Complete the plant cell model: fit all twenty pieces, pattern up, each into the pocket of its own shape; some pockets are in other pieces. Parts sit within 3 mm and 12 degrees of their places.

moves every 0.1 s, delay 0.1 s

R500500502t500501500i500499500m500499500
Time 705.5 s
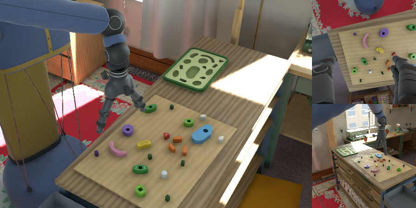C539 R472739527500600500572500569152t500408677i515590678m485590678e367622512

R500499502t500509500i500491500m500491500
R500496501t500512500i500488500m500488500
R500495501t500511499i500489499m500489499
Rt500508499i500490499m500490499
Rt500507500i500489500m500489500
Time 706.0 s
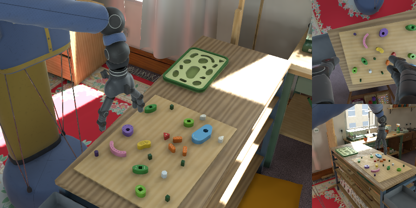C539 R472737527500600500572500569136t500420677i515578678m485578678e367621512

Rt500506500i500488500m500488500
Rt500506500i500488500m500488500
Rt500507500i500488500m500488500
Rt500508500i500488500m500488500
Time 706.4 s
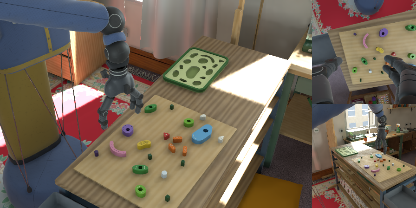C539 R472737527500600500572500569114t500428677i515565678m485565678e367621512

R500500503t500508500i500488500m500488500
Rt500509500i500488500m500488500
Rt500509500i500488500m500488500
R500501502t500510500i500488500m500488500
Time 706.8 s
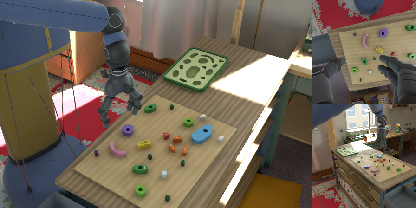C539 R472737527500600500572500569091t500437677i515550678m485550678e367621512

Rt500510500i500488500m500488500
Rt500510500i500488500m500488500
Rt500511500i500489500m500489500
Rt500512500i500495500m500495500
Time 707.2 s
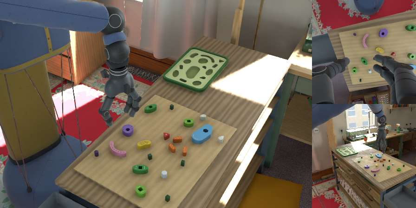C539 R472737527500600500572500569064t500449677i515536678m485536678e367621512

Rt500512500i500496500m500496500
Rt500512500 B501504501
Rt500501500 B502512503
Rt500503499i500495499m500495499 B504523505
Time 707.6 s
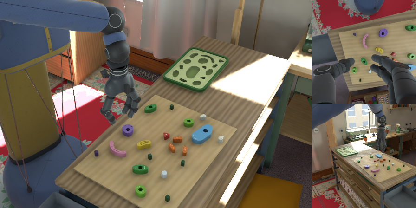C539 R472737528500600500572500569044t500464677i515530678m485530678e368621513

Rt500505500i500499500m500499500 B506533507
Rt500505499i500498499m500498499 B508542510
Rt500501500i500502500m500502500 B508549512
Rt500501500 B509556514
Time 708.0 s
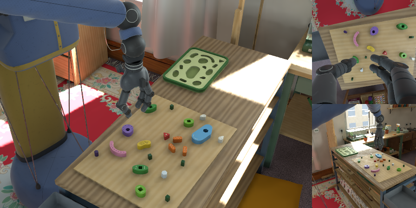C539 R486737538500600500571500571036t500468676i515527678m485527678e383621521

B511562516
B511566516
Rt500501500 B512567516
B512567516
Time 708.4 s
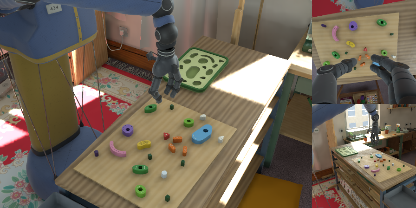C539 R515738559499600500567500574037t500469676i515528678m485528678e412622538

B512566517
B511564516
B510559515
B509553513
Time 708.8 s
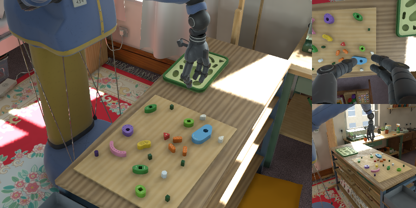C539 R543737584500600500564500577036t500470676i515529678m485529678e441621557

B508545511
B507535509
B505526507
B503517504
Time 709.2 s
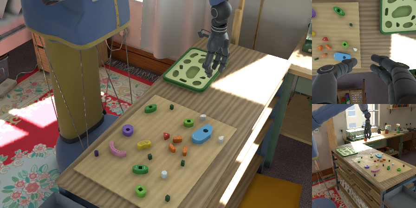C539 R563737602499600500561501579036t500470676i515529678m485529678e461621571

hold
hold
hold
hold
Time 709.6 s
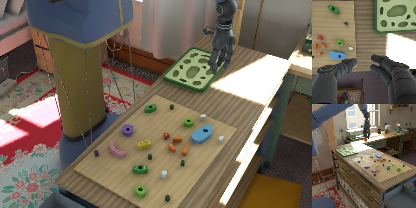C539 R567737606499600500561501580036t500470676i515529678m485529678e466621574

hold
hold
hold
R499500501
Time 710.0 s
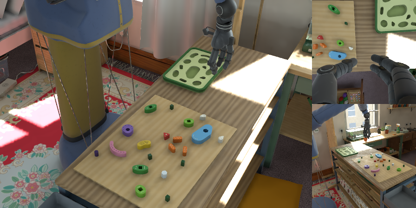C539 R567737606499600500561500580036t500470676i515529678m485529678e466621575

hold
hold
hold
R500497502
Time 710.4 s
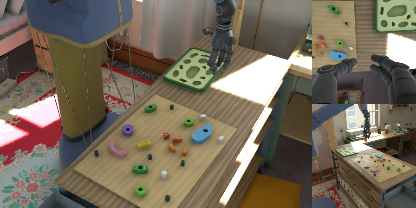C539 R567737605500600500561500579036t500470676i515529678m485529678e466621574

R500491502e500489501
R500483502e500480501
R500476502e500474501
R499473502e499474502
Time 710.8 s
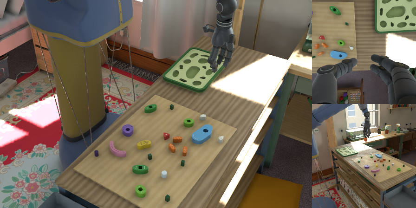C539 R567733605500600500561500579036t500470676i515529678m485529678e466617575

R499476501e499476502
R500480501e500478501
R500481501e501478501
R500479502e500476501
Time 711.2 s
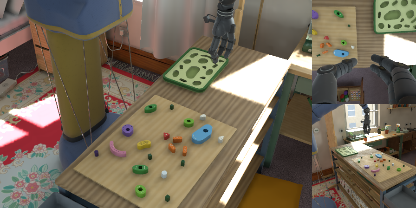C539 R567723605500600500561500579036t500470676i515529678m485529678e466608575

R500480502e500477501
R500484502e501479500
R499493502e501487500
hold
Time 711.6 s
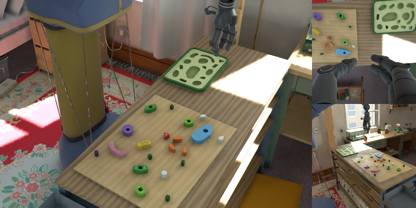C539 R567714605500600500561500579036t500470676i515529678m485529678e466599575

hold
R500499501
hold
hold
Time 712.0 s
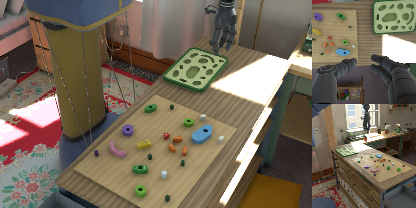C539 R567714605499600500561500580036t500470676i515529678m485529678e466598574

R499500501
R498501498
R495503493
R491504488
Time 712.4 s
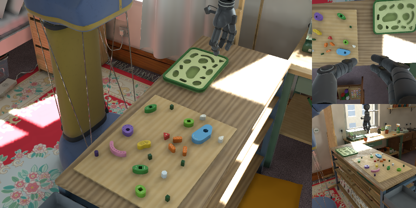C539 R566714604500600500561500579036t500470676i515529678m485529678e465598574

R487506483
R484507479
R481509475499501499500
R478510473
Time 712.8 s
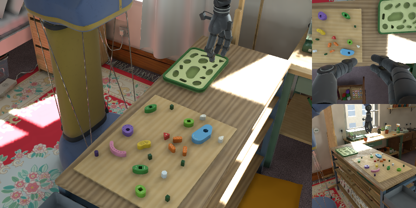C539 R561717596500600500561500579036t500470676i515529678m485529678e460600569

R475511471
R472513469
R469515467
R466516468
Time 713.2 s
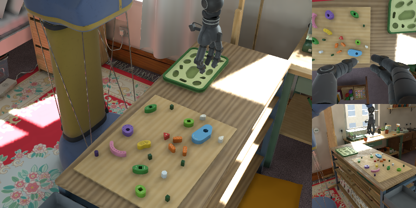C539 R550722582501600499561500579036t500470676i515529678m485529678e448603561

R464517469
R463517470499501500500
R462518472
R462518473e465510487
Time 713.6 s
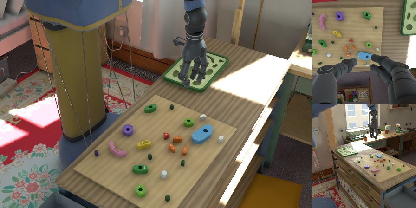C539 R535729568501600499562500579036t500470676i515529678m485529678e433609553

R463518476e466508489
R464518479
R465517482
R467517485500500501500
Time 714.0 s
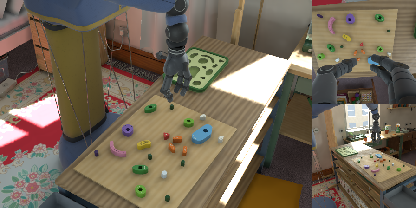C539 R519737557501600499562500579036t500470676i515529678m485529678e418614547

R471515488
R475513490
R477511492500500500500
R481510495
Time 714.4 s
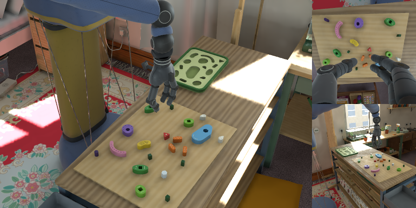C539 R507743551500600499562500579036t500470676i515529678m485529678e406619543

R486508497
R491505498500500501500
hold
hold
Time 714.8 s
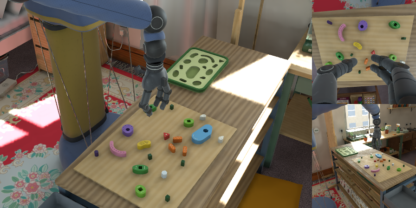C539 R501746549500600500562500579036t500470676i515529678m485529678e400622542

R500500502500500500500
hold
hold
R497500495t500499500i500501500m500501500
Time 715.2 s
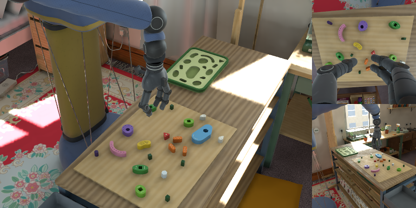C539 R501746549500600500562500579036t500470676i515529678m485529678e400622542

R495500487500499500500
R492500479500496500500e491497501
R490500474500493500500
R489503472499490500500
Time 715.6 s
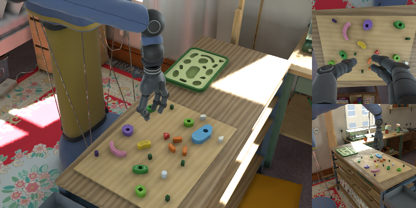C539 R499746542500600501558500581038t500469676i515529678m485529678e398622542

R489510472499487500500e490511497
R493526481499486500500e495523494
R496541491499485500500e503525494
R497551495499484500500e509522495
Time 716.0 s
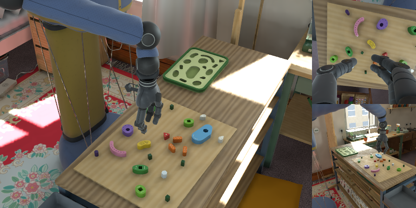C539 R496754531500600500542500591038t500469676i515529678m485529678e395628541

R498553496499483500500e510520496
R496545491499484500500e505523496
R494533485499485499500e494530495
R491518478499488499500e486527496
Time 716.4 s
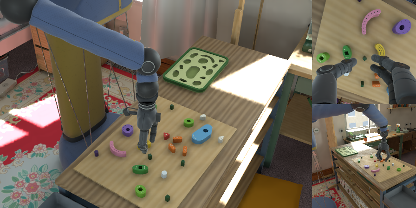C539 R495774527499600500519500598038t500469676i515529678m485529678e399638539

R487509473500489499500e489515498
R490502474500492499500e492506499
R492501478499495500500e497500500
R494504485499497500500
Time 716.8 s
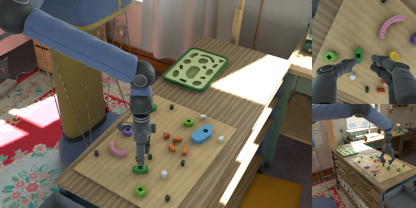C539 R490777516500600501505499600038t500469676i515529678m485529678e395646537

R497506491
R498505496
R499503500
hold
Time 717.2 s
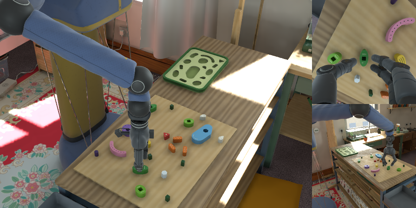C539 R489780512500600500503500600038t500469676i515529678m485529678e395647537

hold
hold
R500505501
R500511501e503509499
R500514501e502514499
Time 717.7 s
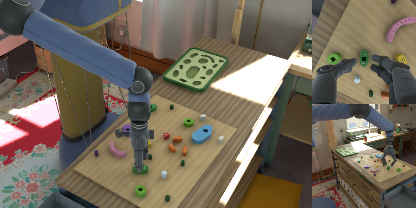C539 R489781512500600500503500600038t500469676i515529678m485529678e395647537

R499514501e501513499
R499510502e499510499
R500506502
R500504502
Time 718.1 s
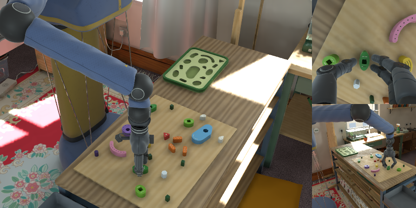C539 R489786512499600500503500600038t500469676i515529678m485529678e395653537

hold
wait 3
Rt500505500i500496500m500496500
hold
hold
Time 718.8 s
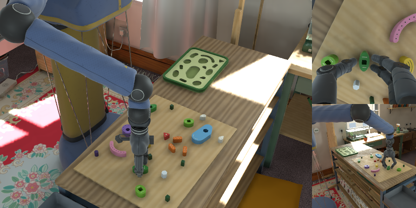C539 R489787512500600500503500600037t500470676i515529678m485529678e395653537

Rt500504500i500496500m500496500
Rt500504500i500496500m500496500
Rt500504500
Rt500499500i500500501m500501500
Rt500503499i500499500m500499500
Rt500506498i500496499m500496499
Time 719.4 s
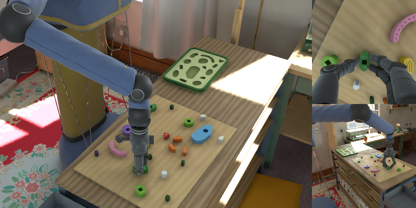C539 R489787512500600500503500600026t500476677i515524678m485524678e395653537

Rt500509497i500494498m500494498
Ri500494498m500494498
Ri500493498m500493498
hold
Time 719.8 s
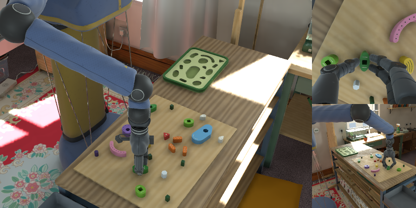C539 R489787512500600500503500600024t500477676i515523678m485523678e395653537

hold
R500492501t500508498
R500483502
R503476508
R508475517500499501500
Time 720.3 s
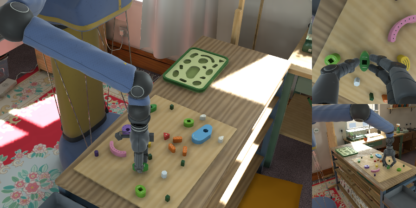C539 R490782513500600500503500600024t500477676i515523678m485523677e394652537

R514481529500497501500
R521488540500495501500e514490501
R525494549500492500500e519492501
R528498555500489500500e526492502
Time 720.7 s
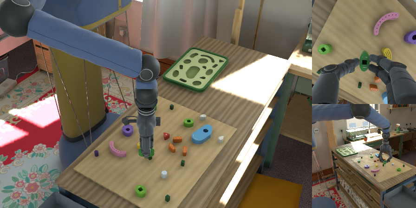C539 R496775526499600500497500600024t500477676i515523678m485523677e396648537

R530500560501487500500
R531500562501486501500
R531499562501486501500e538495504
R532500563501486500500e541494506
